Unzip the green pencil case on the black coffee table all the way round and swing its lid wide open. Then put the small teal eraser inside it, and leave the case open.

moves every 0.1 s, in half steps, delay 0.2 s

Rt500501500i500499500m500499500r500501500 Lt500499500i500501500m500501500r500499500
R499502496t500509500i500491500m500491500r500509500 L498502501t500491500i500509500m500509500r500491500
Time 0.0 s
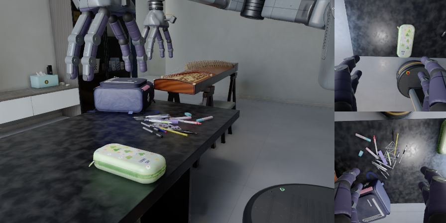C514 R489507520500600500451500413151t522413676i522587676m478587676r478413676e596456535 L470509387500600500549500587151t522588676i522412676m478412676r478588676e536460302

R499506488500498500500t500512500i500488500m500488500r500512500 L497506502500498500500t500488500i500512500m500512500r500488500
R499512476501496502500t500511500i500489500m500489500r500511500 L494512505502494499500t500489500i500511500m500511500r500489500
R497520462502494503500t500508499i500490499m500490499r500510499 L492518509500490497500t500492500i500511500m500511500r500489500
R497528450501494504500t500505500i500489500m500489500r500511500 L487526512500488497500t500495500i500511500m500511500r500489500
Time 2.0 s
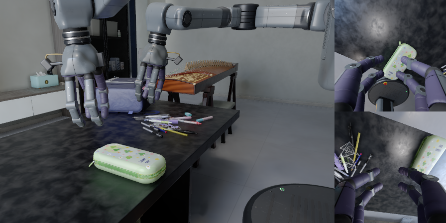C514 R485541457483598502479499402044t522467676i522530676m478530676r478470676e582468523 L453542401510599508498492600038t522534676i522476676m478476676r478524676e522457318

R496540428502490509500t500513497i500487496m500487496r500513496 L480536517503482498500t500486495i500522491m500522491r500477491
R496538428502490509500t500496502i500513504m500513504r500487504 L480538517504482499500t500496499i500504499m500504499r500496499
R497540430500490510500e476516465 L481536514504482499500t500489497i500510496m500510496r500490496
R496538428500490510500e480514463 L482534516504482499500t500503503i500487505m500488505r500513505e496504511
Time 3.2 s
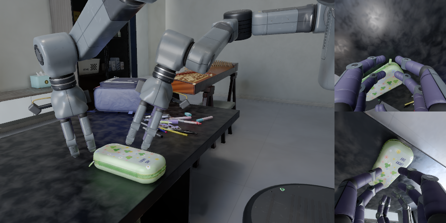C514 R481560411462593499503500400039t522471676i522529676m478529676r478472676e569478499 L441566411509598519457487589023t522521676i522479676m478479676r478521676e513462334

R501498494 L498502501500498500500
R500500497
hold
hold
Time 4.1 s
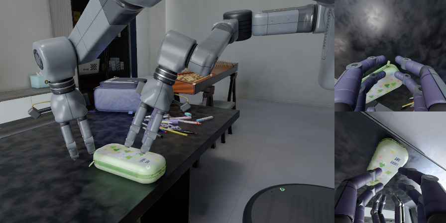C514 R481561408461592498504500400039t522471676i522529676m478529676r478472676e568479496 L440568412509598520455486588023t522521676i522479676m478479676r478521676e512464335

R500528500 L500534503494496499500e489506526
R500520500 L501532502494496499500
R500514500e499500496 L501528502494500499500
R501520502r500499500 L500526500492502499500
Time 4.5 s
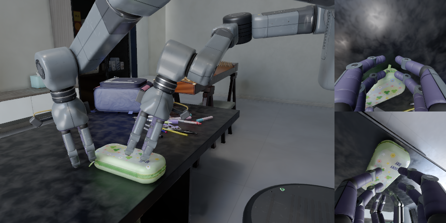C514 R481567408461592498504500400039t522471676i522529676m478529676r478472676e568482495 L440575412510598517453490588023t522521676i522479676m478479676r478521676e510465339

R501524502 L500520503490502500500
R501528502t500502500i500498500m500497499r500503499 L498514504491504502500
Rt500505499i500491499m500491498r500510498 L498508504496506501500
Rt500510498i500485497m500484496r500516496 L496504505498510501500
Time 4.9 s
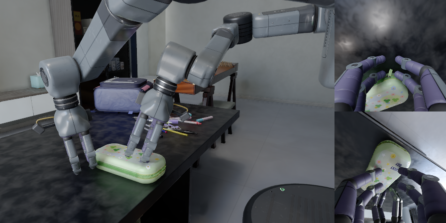C514 R481567408461592498504500400039t522471675i522529675m478529676r478471676e568481495 L440580413510599511453495588023t522521676i522479676m478479676r478521676e509467345

Rt500513497i500481495m500483495r500517495 L494502512502518503500
Rt501511498i500485497m500490497r500509497 L493500520502524506500
Rt501505500i500498500m500501500r500499500 L492500526502534506500
Rt501492504i500516505m500517505r500483505 L491500532503542508500
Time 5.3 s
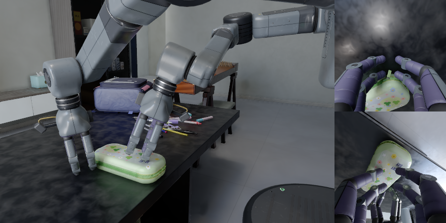C514 R481568409461592499504501400024t521475673i522518672m478516672r478485672e568481494 L440581414509599509461495592023t522521676i522479676m478479676r478521676e508467347

Rt501490504r500483505 L492500536504546509500
Rt501490504i500515504 L497500540503548510500
Rt502491504i500514504 L501500542503548508500m500503499e497498522
Ri500514504 L506500541504550505500m500504499
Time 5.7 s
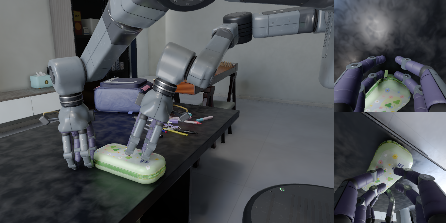C514 R481568408461592500504502400026t521474674i522519673m478524675r478476675e567481494 L438581421506599508492492599023t522521676i522479676m478477676r478521676e507469350

Rt502492503i500514504 L510500540502550503500
Rt502491503i500514504 L516502538502548503500m500504499
Ri500514504 L520502537501550502500m500504499
R503528500t501490503i500514504 L525502536502550499500m500504499e500500517
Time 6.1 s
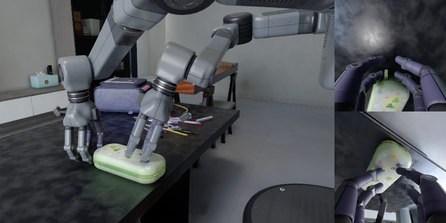C514 R481567408461592500504501400032t522473675i522525674m478529676r478471676e567482494 L439580430505600508530491595023t522521676i522479676m478477676r478521676e507469355

Ri500515504 L528502534502550499500m500504499e499496518
Rt501489503i500516504 L528502531502550499500
R503528500498500501500 L530502530502550496500
Ri500517504 L529504526502550496500
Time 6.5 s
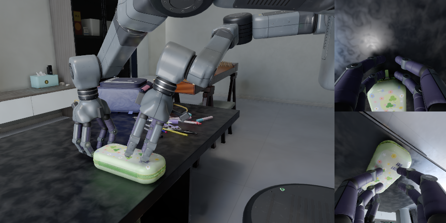C514 R481567408461592499504501400033t522473675i522526675m478529676r478471676e567482494 L445580438507600507565490576023t522521676i522479676m478479676r478521676e506470359

Rt501488503 L531502524502548496500
Ri500518504 L536502521501548494500e498502517
Rt501488504i500519505 L538502517500550493500e499498518
Rt501488504 L540502510500550490500
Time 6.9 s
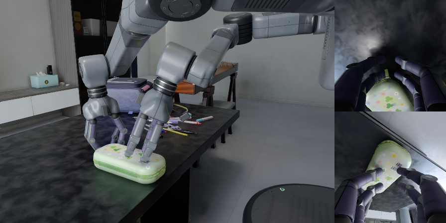C514 R481567408461592499504501400034t522473675i522526675m478529676r478471676e567482494 L452580444511599505588488545023t522521676i522479676m478479676r478521676e506472362

Ri500519504 L541502504498548487500
Rt501489502 L542502499495548486500
L542504489494548485500
Rt501494501i500508502 L541504482492546486500m500507498e500500513
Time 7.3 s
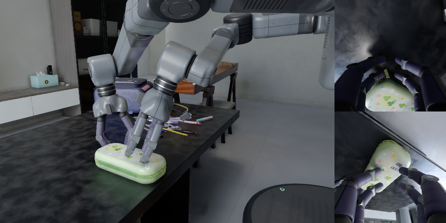C514 R481567407461592499504500400046t522468677i522533677m478529676r478471676e568482494 L461580446519598499598482509023t522521676i522479676m478477676r478521676e506472365

Rt500496501i500503502 L538506477491542484500m500509498e498500514
R499532506t500498501i500498502 L535506474491538484500m500512497e498502511
Rt500498501i500493501 L528508474492530486500m500514497
Rt500499501i500489501 L522508476492520486500m500516496
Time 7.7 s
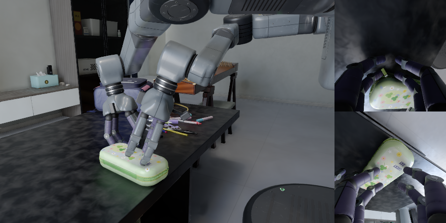C514 R481567407461592498504499400059t523466677i522544678m478529676r478471676e568482495 L470579443525596486592472474023t522521676i522479676m478471677r478521676e506472368

Ri500485500 L517508480493512490500m500518496
R497530510t500498501i500483499 L511508484495506494500m500519495
R498520511i500482498 L503500490503500490500m500520495
R498508511i500482498 L496490495510498490500t500505500i500496500m500516495r500505500
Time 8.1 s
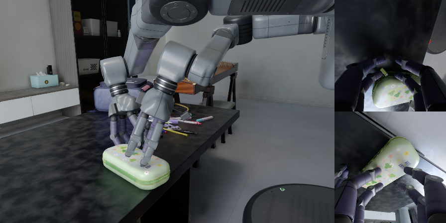C514 R481567406461592496504498400054t522470676i522543678m478529676r478471676e568482495 L475579440528593477583464457023t522521676i522479676m478471677r478521676e506473370

R498488507i500485498 L493476498513496490500t500513500i500487500m500505496r500515500
R498472504t500496501i500490498 L493458500514494492500t500517500i500482500m500496496r500522499
R509482506502496499500i500502499e503482510 L481444502519496496500t500513500m500490498r500521499e501480464
R521500514502488493500t500502499i500506500 L466442495526498498500m500485502r500508500e502480453
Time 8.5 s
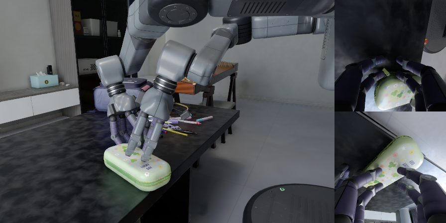C514 R481566407461592498504499400036t522470677i522525676m478529676r478471676e568481495 L475576440534592482580462453032t522526676i522475676m478479675r478527676e506473366

R527506540506474488500t500503499i500507501 L452452479537502502500m500487503r500499501e510488423
R525506564511460484500 L447466460545504506500m500491502r500495500e516498401
R512506573514452485500 L460480450544506505500m500495501
R500510570513448488500i500501500 L476490451538506501500
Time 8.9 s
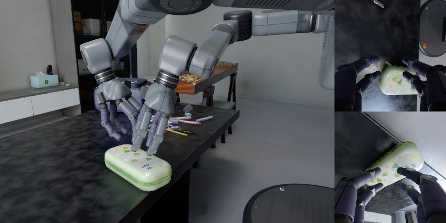C514 R485564412466594496515502401039t522469676i522527676m478529676r478472676e569478500 L468564439535594502580472446059t522539676i522461676m478466675r478542676e507469354

R483512568514448495500 L492500453534502499500
R471514564513448498500 L508504457532500496500t500502500
R464514555513448500500 L516500461530498493500
R459514548512452503500e500500500 L518498467524498492500
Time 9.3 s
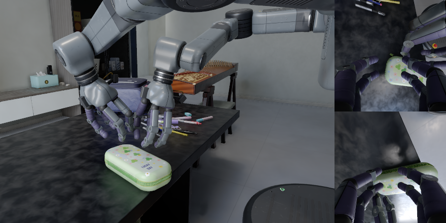C514 R485566428475597495551509415039t522470676i522529676m478529676r478472676e573476509 L462561429533590529578492438059t522539676i522460676m478461676r478540676e512472334

R468510531508466504500e496496495 L517494480517498492500
R480504517504480502500 L512490489511498494500
R490502507504490502500 L506490495
R495502504501496502500 L503496498502500499500
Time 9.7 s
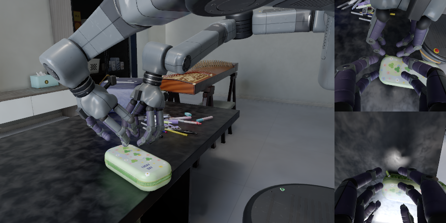C514 R477569438476597495577516438040t522470676i522529676m478529676r478471676e573476509 L466561423537581546579499438060t522540676i522460676m478461676r478540676e518475322

R498500501
hold
hold
hold
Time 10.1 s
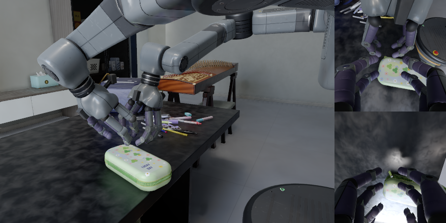C514 R476570439475597494580517442040t522470676i522529676m478529676r478471676e573476509 L467559422537579548579500439060t522540676i522460676m478461676r478540676e519475321

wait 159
Lt500501500m500499500r500501500
R498498504499494498500 L504498499502502499500t500509500i500491500m500490500r500509500
R498498507498488497500 L509500496503502498500t500517500i500483500m500482500r500518500
R494498509498484494500 L514500489505504496500t500519500i500480500m500480500r500520500
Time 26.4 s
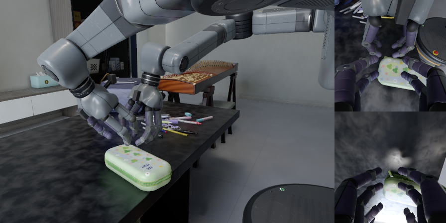C514 R476569439475597494580517443040t522470676i522529676m478529676r478471676e573476509 L467559422538579548579500438061t522540676i522460676m478460676r478540676e519475321

R493498510498478494500 L519500486508508494500r500514500
R494498512497476492500 L522502483508510491500
R495500514497476492500 L525504484508510491500
R494502512497478492500 L525502484508510491500
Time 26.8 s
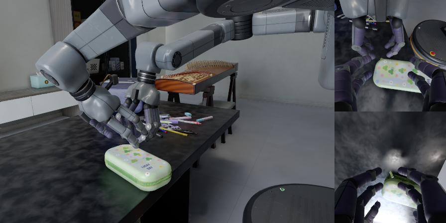C514 R475569441481598489588512455040t522470676i522529676m478529676r478471676e573477509 L471559419543575550576500435100t522560676i522441676m478441676r478560676e520475319

R494504512497480492500 L524502485508510491500
R495510506498486494500 L520508487507508492500
R498518501501494494500 L514512489505506496500
R500518500 L508514494503502498500
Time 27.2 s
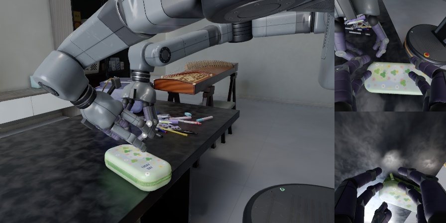C514 R474570443489598484595506469040t522470676i522529676m478529676r478471676e573480508 L476560416551569551571500429102t522560676i522439676m478440676r478560676e521477317

R498516501502500499500 L503516498
R500518500502500499500 L500516500e495498506
R500520497502500496500e498502487 L500514500
R502518499 L500514500
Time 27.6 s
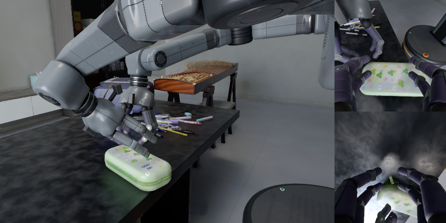C514 R474574443492599485596504471040t522470676i522529676m478529676r478471676e571482505 L478563415553567552570500429102t522560676i522439676m478440676r478560676e521478317

R499514498502502499500 L501518502
R500518500502502496500 L501520502
R499518498502502496500 L500524500
R499516498503504498500 L502530499r500498501
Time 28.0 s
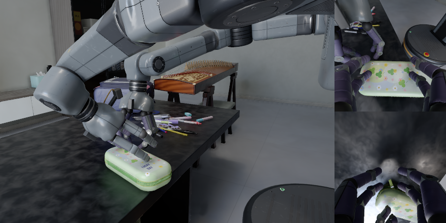C514 R474578443494599486595502470040t522470676i522529676m478529676r478471676e570484502 L478566415553567552570500428102t522560676i522439676m478440676r478562675e520478319

R500514497505504496500 L503534498
R503510498502506496500 L502536496m500496501
R506506498500508497500 Lr500495502
R512504496500512497500 L504536495m500495501
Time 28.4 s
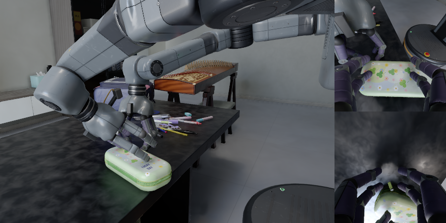C514 R474581442496599489595500468040t522470676i522529676m478529676r478471676e569486498 L477566415553567552570500429102t522560676i522439676m478442675r478564675e520478320

R520504490500516497500 Lm500494501r500494502
R528502484501522494500 Lr500493502
R531502482501526494500e502486513 Lm500493501
R527504480499522496500 Lr500492502
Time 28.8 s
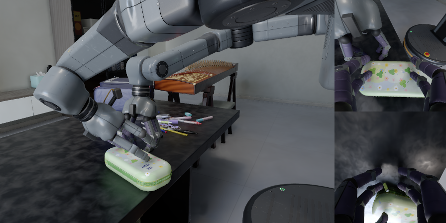C514 R478581441496599489591499458040t522470676i522529676m478529676r478470676e570485500 L477566415553567552570500428102t522561676i522439676m478442676r478564675e520478320

R521504482498518497500 Lm500492501
R512504486499512498500r500503499 Lr500492502
R506504491499506498500 Lm500492500
Rr500503499 Lr500491502
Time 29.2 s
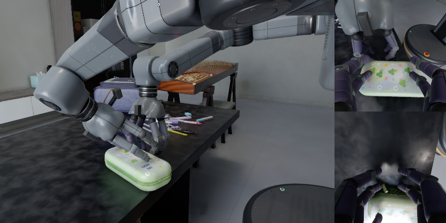C514 R484581437496599489582497443040t522470676i522529676m478529676r478469676e571483503 L477566415553568552570500428102t522561676i522439676m478441676r478563676e520479319

R499504498 Lm500491500
Rr500503500
L503536498500500500500m500491500r500491501
hold
Rr500503499 Lm500490500r500490501
R496506501
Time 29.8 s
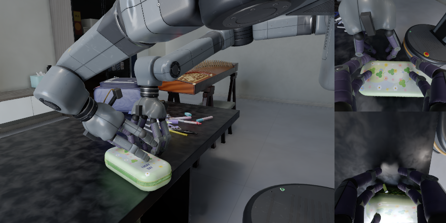C514 R485581436496599489581497442040t522470676i522529676m478529676r478470676e571483504 L478566415553568551570500428102t522561676i522439676m478441676r478562676e520479320

R496508501
hold
Rr500501500
Lm500490500
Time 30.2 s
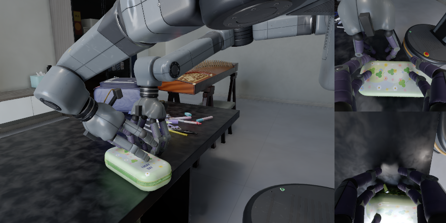C514 R485581436496599489581497442040t522470676i522529676m478529676r478472675e571483504 L478566415553568551570500428102t522561676i522439676m478440676r478562676e520479319

Lr500490501
hold
Rr500500501
hold
hold
Lm500490501r500490502
Rr500499500
Lr500489502
Lm500489500
hold
Lr500489501
hold
hold
Lm500489499
hold
Rr500499500 Lm500489499
Lm500489499
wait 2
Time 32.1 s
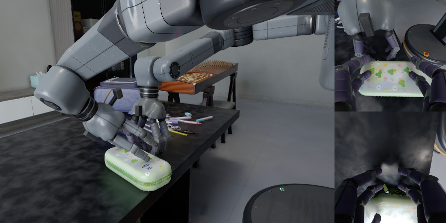C514 R485581436496599489581497442040t522470676i522529676m478529676r478470676e571483504 L478566415553568551570500428102t522561676i522439676m478439676r478561676e520479319

L500536500
Lm500489500
hold
Rr500501500
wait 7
Lr500489501
hold
hold
hold
hold
hold
Rr500501501
Lm500488501
hold
hold
Lm500488500
Rr500501499
Lm500488499
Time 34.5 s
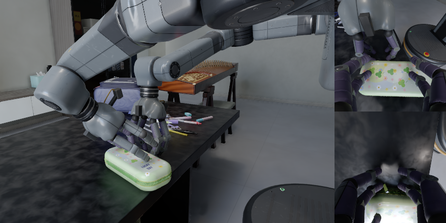C514 R485581436496599489581497442040t522470676i522529676m478529676r478471677e571483504 L478566415552568552570500429102t522561676i522439676m478440677r478561676e520479319

Lr500490500
hold
hold
Lm500488499r500489501
hold
hold
Lm500488499
Lr500489502
hold
Rr500502499
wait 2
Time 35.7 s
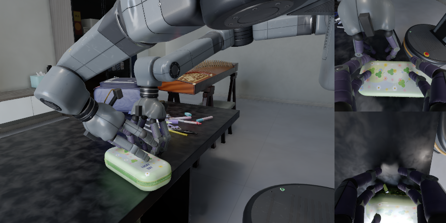C514 R485581436496599489581497442040t522470676i522529676m478529676r478471676e571483504 L478566415553568551570500428102t522561676i522439676m478439676r478561675e520479319

Rr500501500
hold
hold
hold
hold
Lr500489502
Lm500488500
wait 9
Lr500490501
hold
R502504496500502500500
R508504491500504500500
R515506484500508500500r500501500
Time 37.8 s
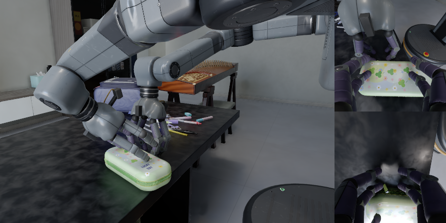C514 R485581436496599489581497442040t522470676i522529676m478529676r478471676e571483504 L478566415553568551570500428102t522561676i522439676m478439676r478561676e520479319

R518506477500512500500
R524504469500510500500
R530504463502510499500e496490495
R530504460502508499500e498488494
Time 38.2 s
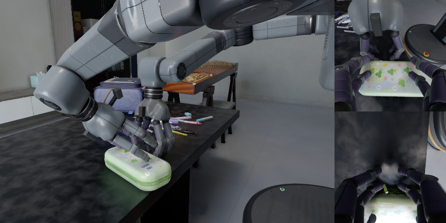C514 R488581433495599490578497437040t522470676i522529676m478529676r478471676e572483505 L478566415553568551570500428102t522561676i522439676m478439676r478561676e520479319

R530506460500504500500e496492495
R532508463500504500500r500501500
R532506463502506499500 Lr500490501
R528502464502510499500
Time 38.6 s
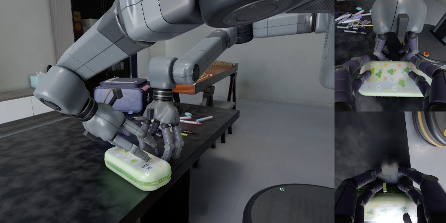C514 R496581424493599491574499432040t522470676i522529676m478529676r478470676e571481504 L478566415553568551570500428102t522561676i522439676m478439676r478561676e520479319

R528504461499514498500
R527504460498520497500
R526502458498526494500
R523502458497534492500
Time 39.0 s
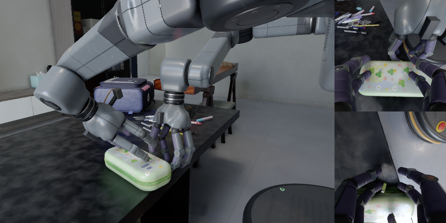C514 R503581416493599492568499427040t522470676i522529676m478529676r478470676e570481503 L478566415553568551570500428102t522561676i522439676m478439676r478560676e520479319

R520502457494544492500r500503499e494502482
R518502457494548492500
R513502458494550492500
R509500458492550493500
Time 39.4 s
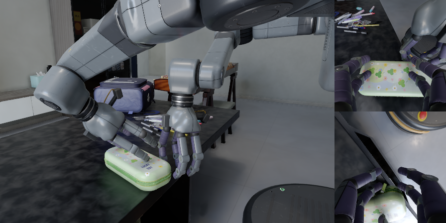C514 R509581406495599491545494411040t522470676i522529676m478529676r478469676e569482499 L478566415553568551570500428102t522561676i522439676m478439676r478560676e520479319

R505500456492550493500r500504499 Lr500491501
R498502457491552494500
R490500457490552497500r500505499e497508482
R483500458489550498500e497506482
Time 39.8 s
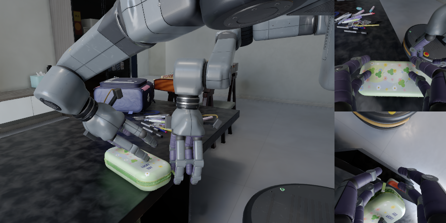C514 R512580397496599488507488401040t522470676i522529676m478529676r478469676e568484494 L478566415553568551570500428102t522561676i522439676m478439676r478560676e520479319

R476502458488550501500
R471502462488552504500r500504499
R465500466489552506500r500504499
R462500469489550506500
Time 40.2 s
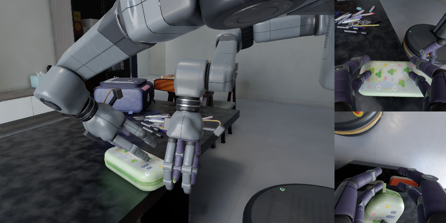C514 R509580387491598483468481407040t522470676i522529676m478529676r478470676e567487490 L478566415553568551570500428102t522561676i522439676m478439676r478561676e520479319

R460502473488550507500
R458502477489550508500e499510478 Lm500489499
R454502479487550510500e499510478
R456502481487550510500e500514477
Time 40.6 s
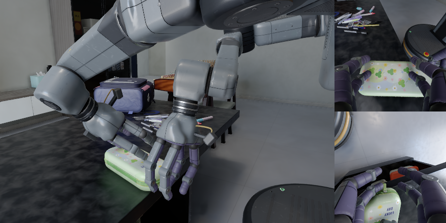C514 R501579380479596481436471429040t522470676i522529676m478529676r478472676e566491485 L478566415553568551570500428102t522561676i522439676m478439676r478560676e520479319

R455502486488550511500r500502500e502514479
R455500494490548513500
R459502498491544514500r500501500
R464502502492538513500
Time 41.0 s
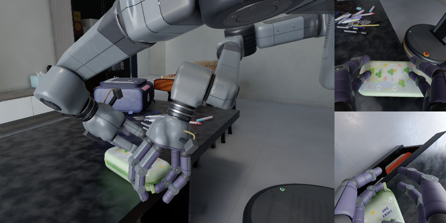C514 R491578376465592483416461462040t522470676i522529676m478529676r478472676e566493479 L478566415553568551570500428102t522561676i522439676m478439676r478561676e520478319

R472504503496530511500
R480504503498520507500 Lm500489500
R487504502498510504500
R490504503498504504500 Lr500492501
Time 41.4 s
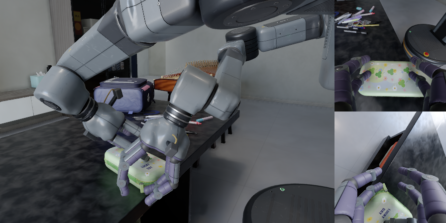C514 R484577376452587491413452490040t522470676i522529676m478529676r478470676e567497474 L478566415553568551570500428102t522561676i522439676m478439675r478561676e520478319

hold
Rr500505499
Rr500506499 Lm500490500
L502534499t500503500i500497500m500487500r500496502
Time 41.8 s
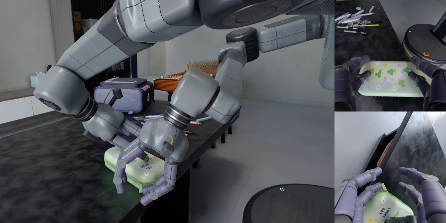C514 R482577376450586493414449495040t522470676i522529676m478529676r478468676e567497474 L478566415553568551569500428102t522561676i522439676m478438676r478560675e520478320

R496498498498498497500r500507499 L503520500t500508500i500492500m500481499r500502503
R498488497495498494500 L501504502m500480499r500504503
R498476494494498495500 L504486502m500484498r500507502
R502464493495498496500r500506499e496482508 L506468501m500503500r500508500
R519456506497496492500r500499500e496472525 L494462502502506506500m500510501r500505498
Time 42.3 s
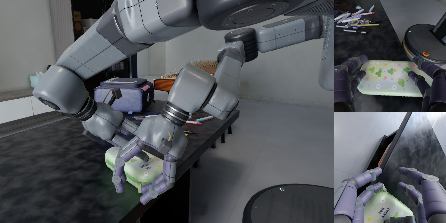C514 R482575376452587491413452496040t522470676i522529676m478529676r478472676e567497474 L478565415553568550569499428116t522568676i522433676m478421675r478562678e520478319

R538458527500492487500r500497501 L483470508501516514500m500511501
R546466555501490482500r500496501 L476486508500524520500
R552476573502490479500 L475496504500528523500m500503500r500501499
R551482584502490479500e519486586 L478500501498530524500m500502500
